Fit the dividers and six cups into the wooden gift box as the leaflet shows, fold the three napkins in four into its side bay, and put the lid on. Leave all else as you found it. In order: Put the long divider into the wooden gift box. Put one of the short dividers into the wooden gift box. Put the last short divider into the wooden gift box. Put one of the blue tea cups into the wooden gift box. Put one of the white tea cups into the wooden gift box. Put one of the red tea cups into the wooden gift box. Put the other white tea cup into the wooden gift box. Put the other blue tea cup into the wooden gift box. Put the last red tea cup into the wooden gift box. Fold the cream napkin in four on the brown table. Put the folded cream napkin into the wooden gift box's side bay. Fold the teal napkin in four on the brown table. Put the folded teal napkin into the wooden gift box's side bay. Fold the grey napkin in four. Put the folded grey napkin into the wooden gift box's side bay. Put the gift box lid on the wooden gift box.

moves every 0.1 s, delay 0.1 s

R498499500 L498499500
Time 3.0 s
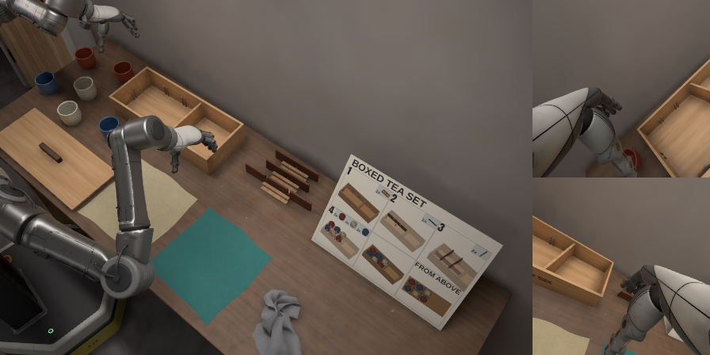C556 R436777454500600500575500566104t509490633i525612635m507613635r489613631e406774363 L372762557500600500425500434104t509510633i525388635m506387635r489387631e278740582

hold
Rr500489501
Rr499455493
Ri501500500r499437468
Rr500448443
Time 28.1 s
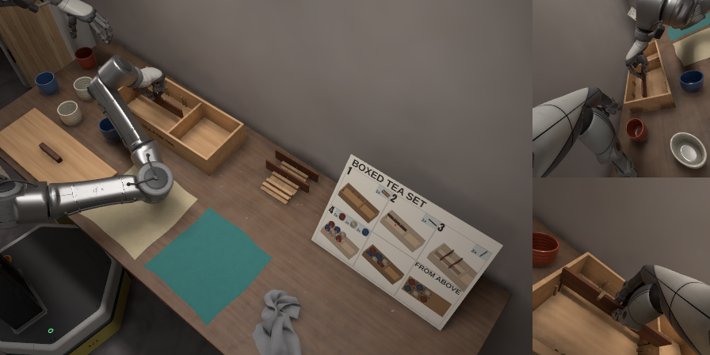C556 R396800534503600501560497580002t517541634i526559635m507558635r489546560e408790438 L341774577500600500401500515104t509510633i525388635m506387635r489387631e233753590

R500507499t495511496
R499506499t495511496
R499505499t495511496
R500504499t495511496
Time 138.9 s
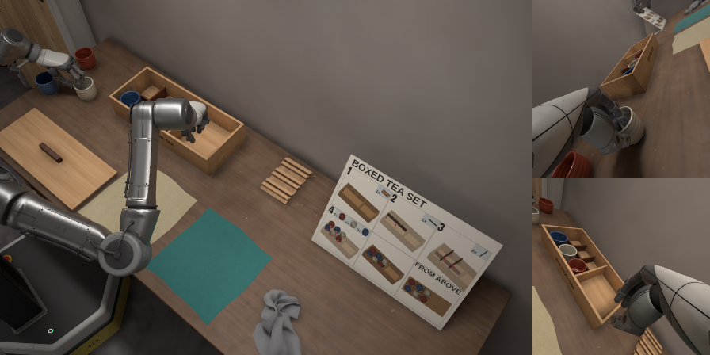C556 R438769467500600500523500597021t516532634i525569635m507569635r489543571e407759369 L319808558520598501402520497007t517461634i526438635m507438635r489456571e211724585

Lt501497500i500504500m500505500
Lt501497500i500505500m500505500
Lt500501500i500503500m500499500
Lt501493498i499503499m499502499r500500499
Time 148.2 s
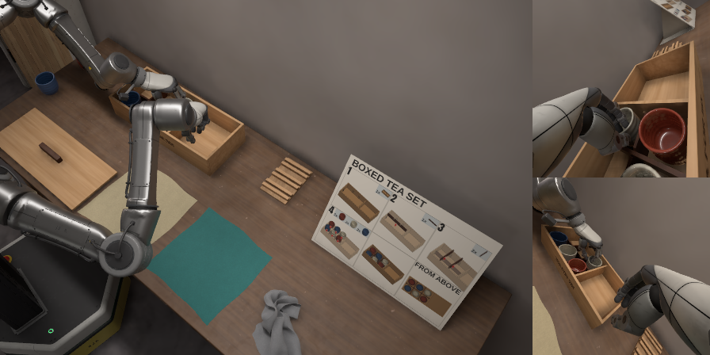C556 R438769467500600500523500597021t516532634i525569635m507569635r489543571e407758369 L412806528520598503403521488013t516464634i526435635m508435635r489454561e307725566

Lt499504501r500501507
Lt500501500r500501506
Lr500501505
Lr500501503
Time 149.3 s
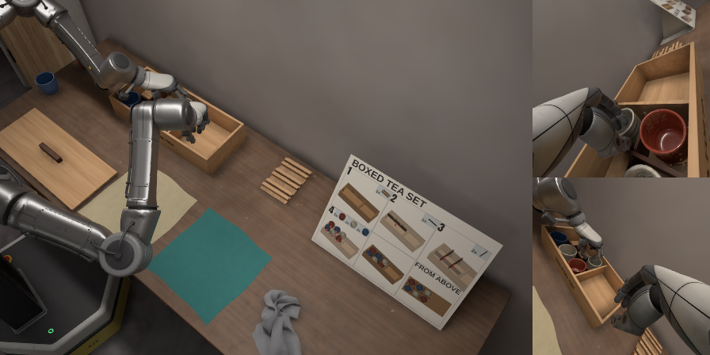C556 R439769467500600500523500597021t516532634i525569635m507569635r489543571e407758369 L412804528520598503403521488021t515468634i526431635m507431635r489457571e307723566

L498479500
L499475500
L499474500
L499474500e499476493
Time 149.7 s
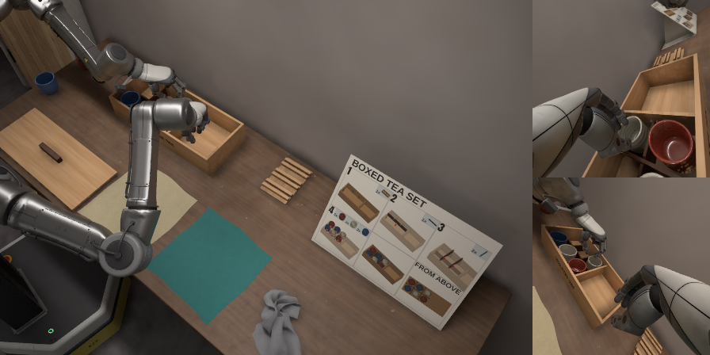C556 R438769467500600500523500597021t516532634i525569635m507569635r489543571e407758369 L412794528521598503403521488021t515468634i526431635m507431635r489457571e305715565

L498477500
L498482499
L499487499
L499492500
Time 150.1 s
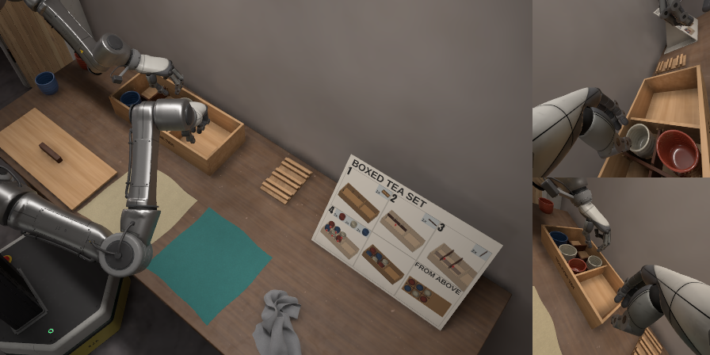C556 R438769467500600500523500597021t516532634i525569635m507569635r489543571e407758369 L412787528521598503403521488021t515468634i526431635m507431635r489457571e304708564

hold
hold
hold
B496500500
B485500500
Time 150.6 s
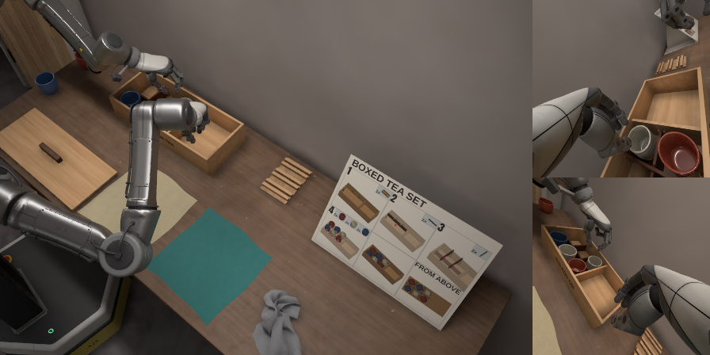C556 R438769467500600500523500597021t516532634i525569635m507569635r489543571e407758369 L412786528520598503403521488021t515468634i526431635m507431635r489457571e304707563

B471500500
B457500500
B448500500
B444500499
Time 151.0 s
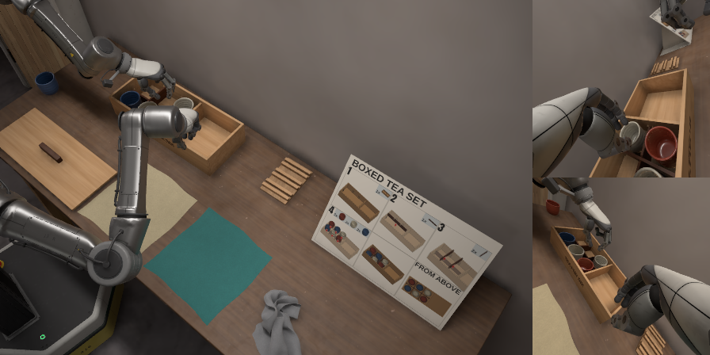C556 R425769455500600500523500597021t516532634i525569635m507569635r489543571e394758357 L399786516521598503403521488021t515468634i526431635m507431635r489457571e291707552

B446500499
B453500500
B464500500
B478500500
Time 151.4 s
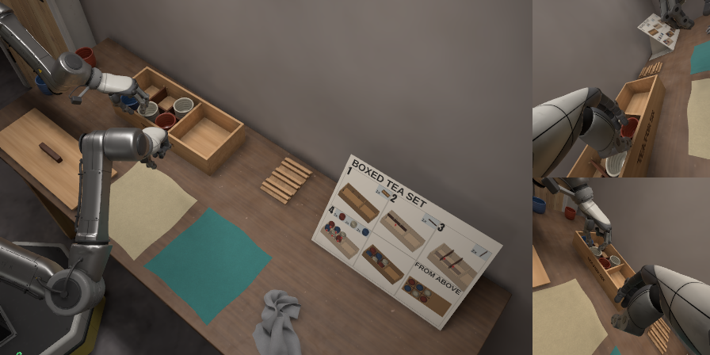C556 R410769441500600500523500597021t516532634i525569635m507569635r489543571e379759344 L383786502521598503403521488021t515468634i526431635m507431635r489457571e276708538

hold
hold
hold
hold
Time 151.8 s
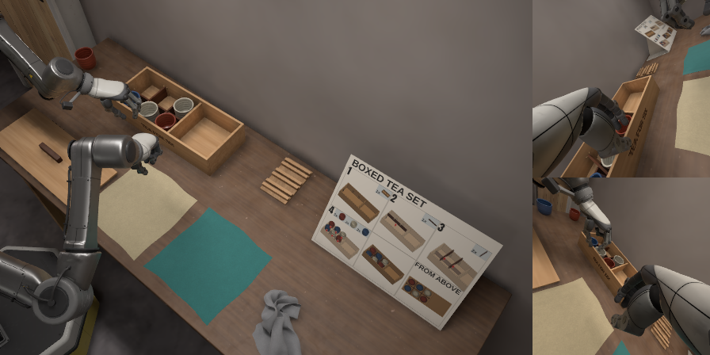C556 R409769441499600500523501597021t516532634i525569635m507569635r489543571e378759343 L383787502520598503403520488021t515468634i526431635m507431635r489457571e274708537

hold
hold
hold
hold
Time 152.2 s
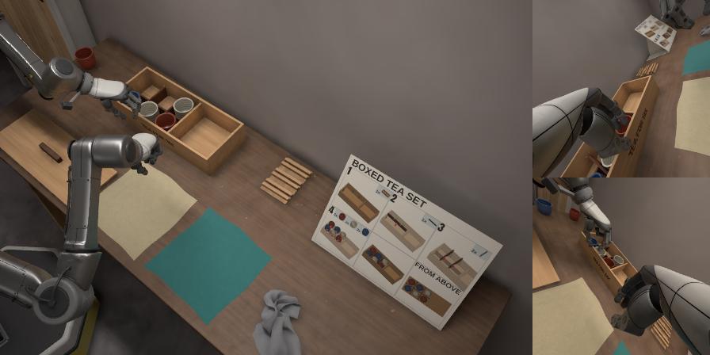C556 R408769440500600500523500597021t516532634i525569635m507569635r489543571e377758342 L382786501521598503403521488021t515468634i526431635m507431635r489457571e274707537

hold
hold
hold
L498498500
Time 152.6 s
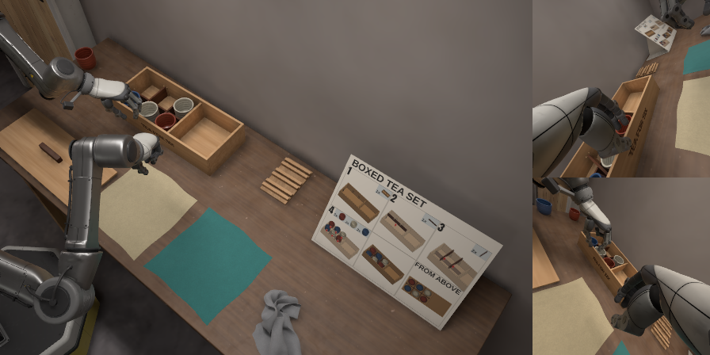C556 R409769440500600500523500597021t516532634i525569635m507569635r489543571e377758343 L382786502520598503403521488021t515468634i526431635m507431635r489457571e274707537

hold
L497499501
L493499503
L486499507
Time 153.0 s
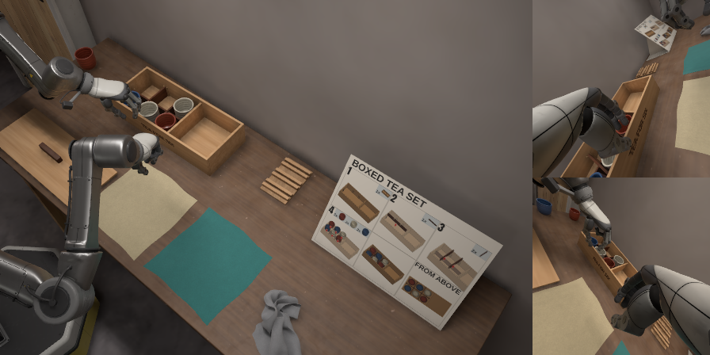C556 R409769440500600500523500597021t516532634i525569635m507569635r489543571e377758343 L381786503521598503403521488021t515468634i526431635m507431635r489457571e273707538

L479500512
L474501516
L471501518e477500516
L470501518e474498516
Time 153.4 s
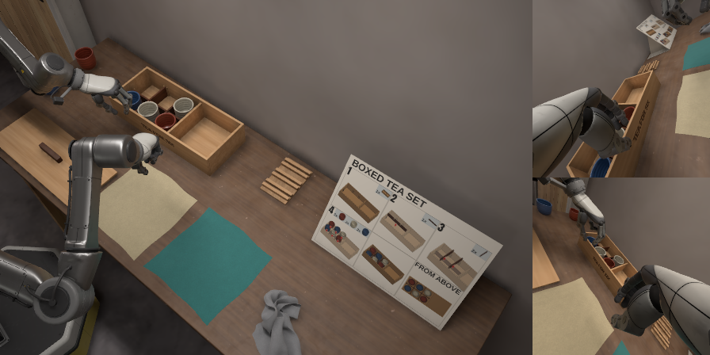C556 R409769440500600500523500597021t516532634i525569635m507569635r489543571e377758343 L371786509521598503403521488021t515468634i526431635m507431635r489457571e264708545

L469501518e473500516
L469501519e473502515
L469501520e471500514
L469501519e471500513
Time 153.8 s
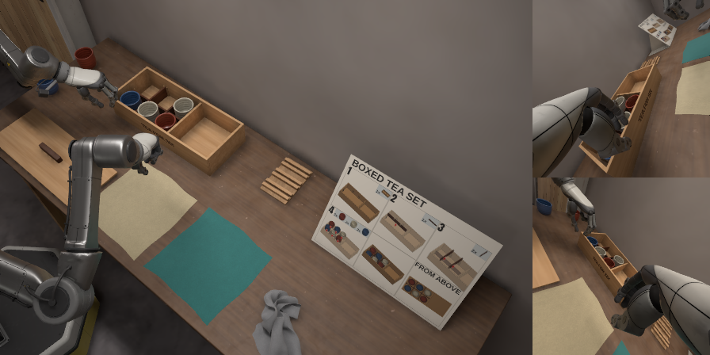C556 R409769440500600500523500597021t516532634i525569635m507569635r489543571e377759342 L358787517521598503403521488021t515468634i526431635m507431635r489457571e251708552

L469500518e470500512
L469501519e469501511
L469501519e469501509
L469500519e468500508
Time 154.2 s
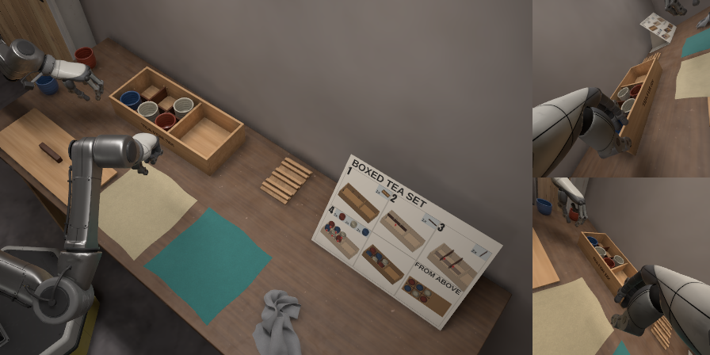C556 R409769440500600500523500597021t516532634i525569635m507569635r489543571e377759342 L345788525521598503403521488021t515468634i526431635m507431635r489457571e236708557

L469501519e468500507
L469501519e468500505
L469501519e467501504
L469501519500501500500e468501502
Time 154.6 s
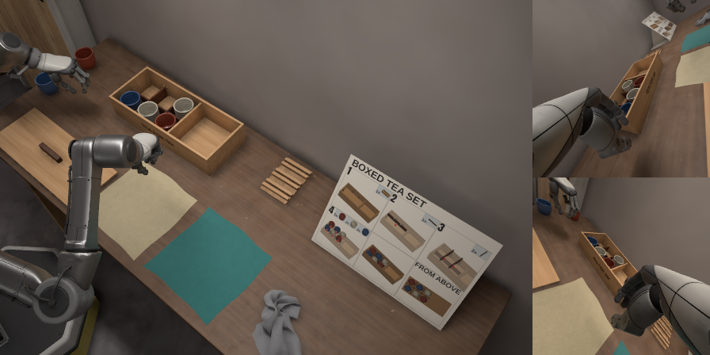C556 R409769440500600500523500597021t516532634i525569635m507569635r489543571e377759342 L332788534521598503403521488021t515468634i526431635m507431635r489457571e221709560

L469500519
L469500519
L469501519
L470501518
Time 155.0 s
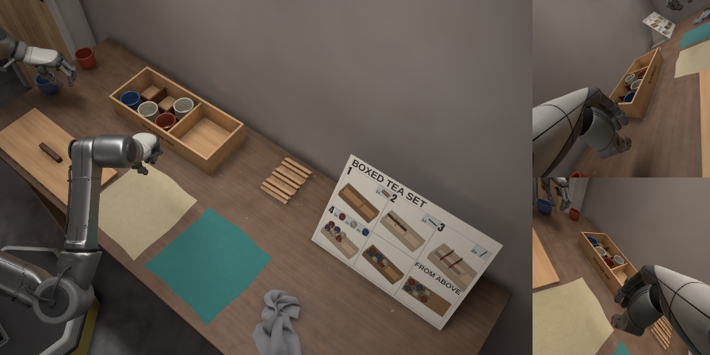C556 R409769440500600500523500597021t516532634i525569635m507569635r489543571e377759342 L319788542521598503403522489021t515468634i526431635m507431635r489457571e205709560

L470501518
L469501519
L469501519
L469501518
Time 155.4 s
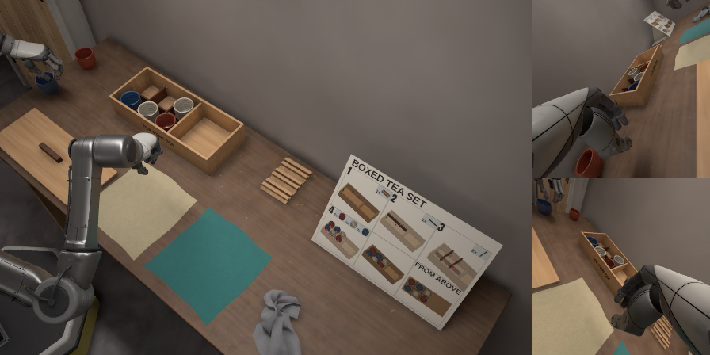C556 R408769440500600500523500597021t516532634i525569635m507569635r489543571e377759343 L306789551521598503403521489021t515468634i526431635m507431635r489457571e191710557

L470501518
R499499499 L470501518
L470501519
L471502518
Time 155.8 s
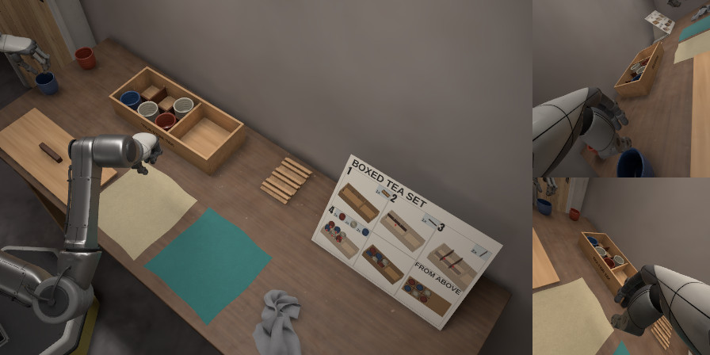C556 R408769440500600500523500597021t516532634i525569635m507569635r489543571e377759343 L291790560521598503403522489021t515468634i526431635m507431635r489457571e178709553

L475508515
L480515512
L486522508
L491524504
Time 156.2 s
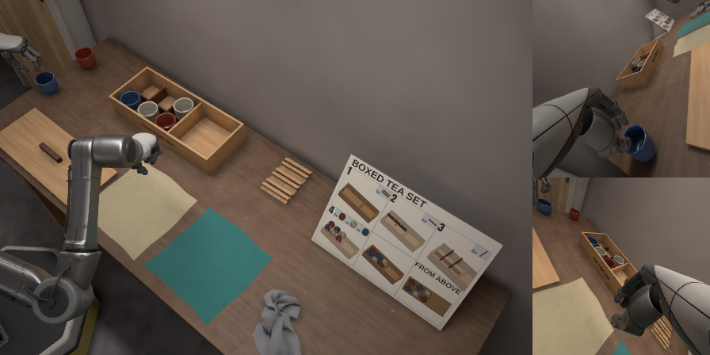C556 R408769440500600500523500597021t516532634i525569635m507569635r489543571e377759343 L284796564521598503403521489021t515468634i526431635m507431635r489457571e172713551

L495520502
L497513500
L498506499
hold
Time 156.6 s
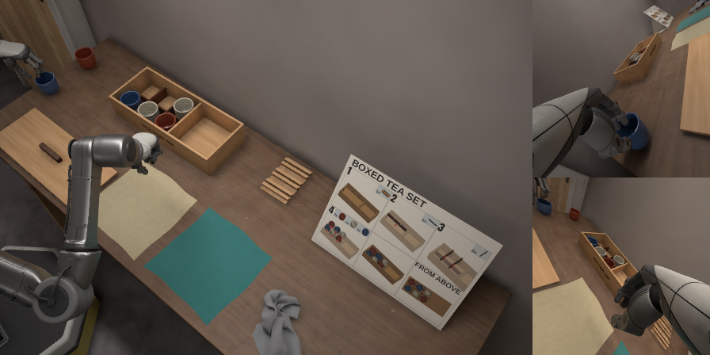C556 R408769440500600500523500597021t516532634i525569635m507569635r489543571e377759343 L283803565521598503403521489021t515468634i526431635m507431635r489457571e171718552

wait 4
L500499499
hold
hold
L499501499
L499504499
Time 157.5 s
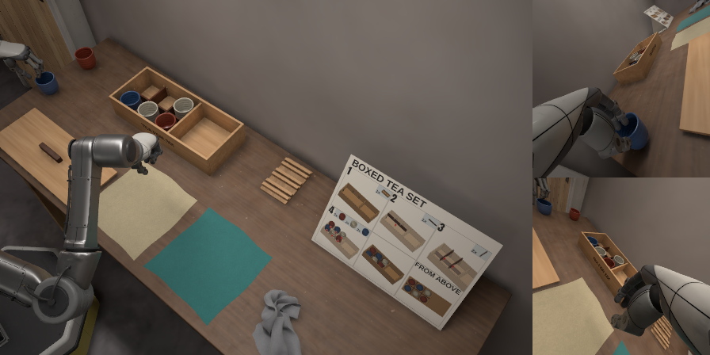C556 R408769440500600500523500597021t516532634i525569635m507569635r489543571e377759343 L283803565521598503403521489021t515468634i526431635m507431635r489457571e171718553

L500507499
L500508499
L500509499
L499509499
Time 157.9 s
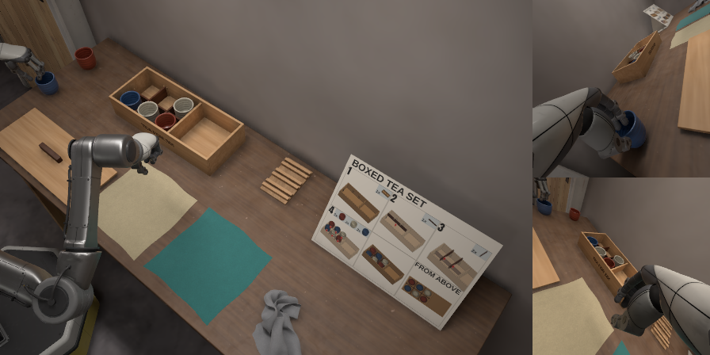C556 R408769440500600500523500597021t516532634i525569635m507569635r489543571e377759343 L283806565521598503403521489021t515468634i526431635m507431635r489457571e172721554

L499507499
L500505499
hold
hold
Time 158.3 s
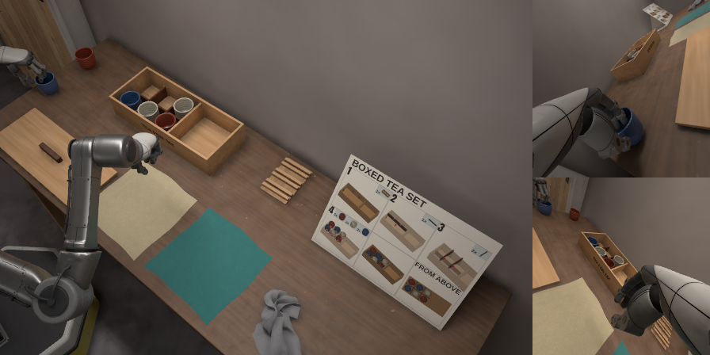C556 R408769440500600500523500597021t516532634i525569635m507569635r489543571e377759343 L284809565521598503403521489021t515468634i526431635m507431635r489457571e172724554

hold
Lt500499500m500502500
Lt501496500i500504500m500505500
Lm500505500
Lt501496500i500504500m500505500
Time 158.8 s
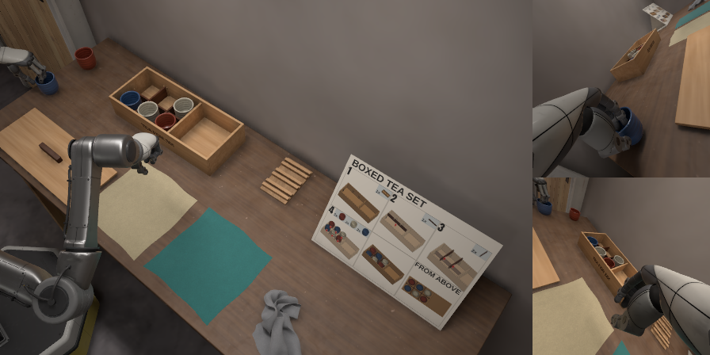C556 R408769440500600500523500597021t516532634i525569635m507569635r489543571e377759343 L284809565521598503403521489013t516465634i526435635m507435635r489457571e172724554

Lt501496500i500504500m500505500
Li500504500m500505500
Lt501496500i500504500m500506499
Lt501496500i500504500m500506499
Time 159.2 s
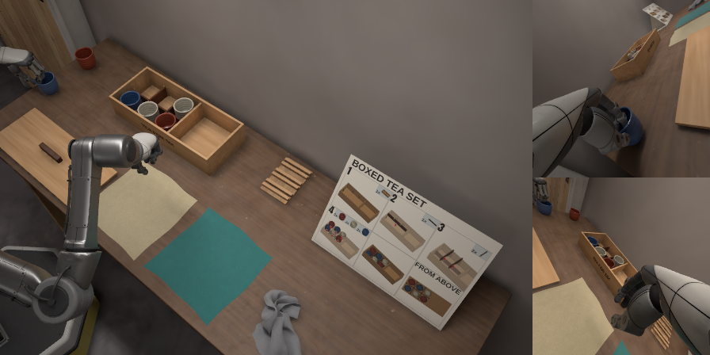C556 R408769440500600500523500597021t516532634i525569635m507569635r489543571e377759343 L284809565521598503403521489004t517461634i526439635m507441636r489457571e172724554

Lt500501500i500504500m500501500
Li500505500
Lt501492498i499502499m499504498r500500499
Lt502483495i498504498m499508496r500500497
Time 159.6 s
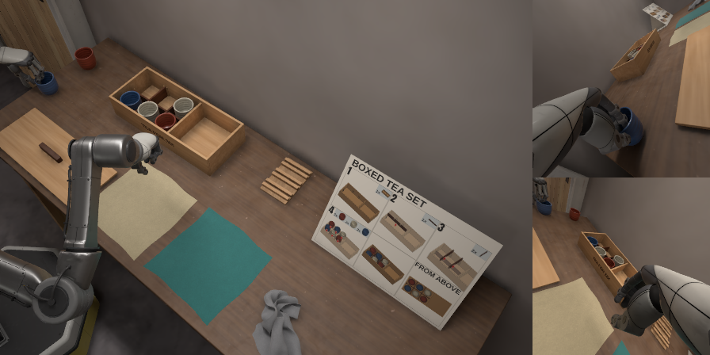C556 R408769440500600500523500597021t516532634i525569635m507569635r489543571e377759343 L284809565521598503403521489003t517462634i526442636m507441636r489457571e172724554

Lt502482494m499508496
Lt501485495i498506498m499509496r500500497
Lt501486495i499507497r500500497
Lt501485495r500500497
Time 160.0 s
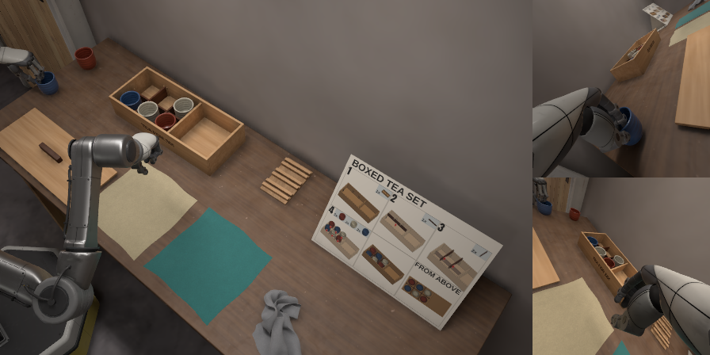C556 R408769440500600500523500597021t516532634i525569635m507569635r489543571e377759343 L284809565521598503403521489001t517459634i525441635m506442636r489457567e172724554

Lt501485494i499507497r500500497
Lt501484494m500509495r500499497
L499494499t501484494r500499497
L499488499t501484494r500499497
L499482499t501484494r500499498
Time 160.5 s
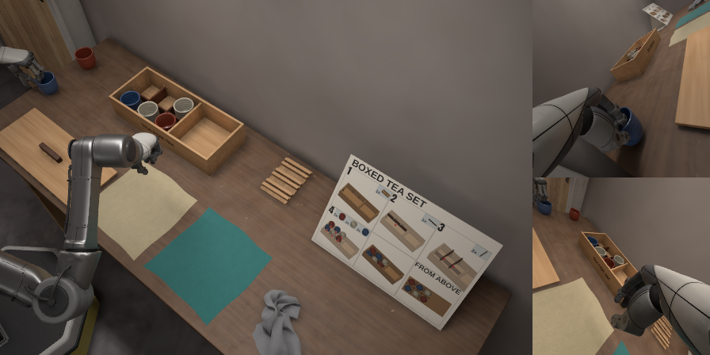C556 R408769440500600500523500597021t516532634i525569635m507569635r489543571e377759343 L283808565521598503403521489001t517459634i526441635m507442635r489456563e171722554

L499476499t501484494i498507497m499510495
L499472499t501482493i498508497m498511495r500498499
L499470500t501480492i498509496m498511494
L500469499t501480492e499478492
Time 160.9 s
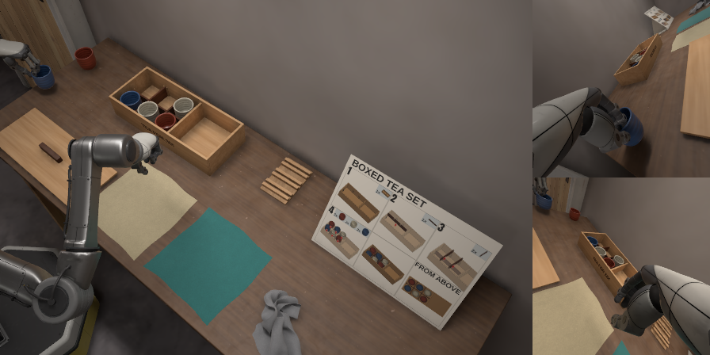C556 R408769440500600500523500597021t516532634i525569635m507569635r489543571e377759343 L283798565521598503403521489001t517459634i525441635m507442636r489454561e170712551

L500469500t501480493e497482492
L501471499t501480492e498487494
L504474498t501480492e500491497
L508478497t500480492e504494500
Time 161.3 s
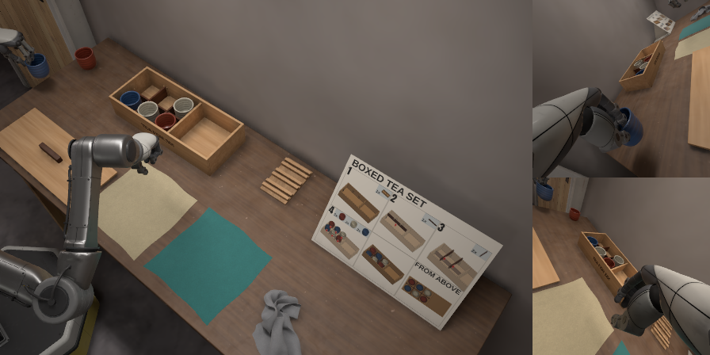C556 R408769440500600500523500597021t516532634i525569635m507569635r489543571e377758343 L284785565521598503403521489001t517459634i525441635m506442635r489453560e168707547

L513483496t500480493e509497504
L519489495500500500500t500481493e515498508
L523494495t500481493e521500511
L526496494t500480492i498509497e525500512
